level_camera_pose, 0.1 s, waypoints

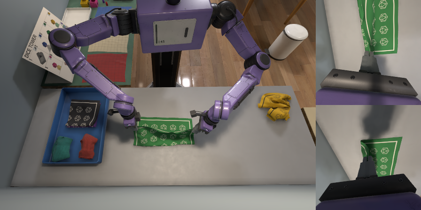R -129 834 254, 11 97 -23, -4 24 97, 2. L 182 836 239, -35 92 -15, 26 25 93, 2. Base. Camera 1757, -1 91 42, 100 1 0
R468709314511597477496524597002 L546709310465592485526525593002 B500500500

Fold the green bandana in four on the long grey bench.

R468714319511597477496524597004 L546714315464591479531533589002
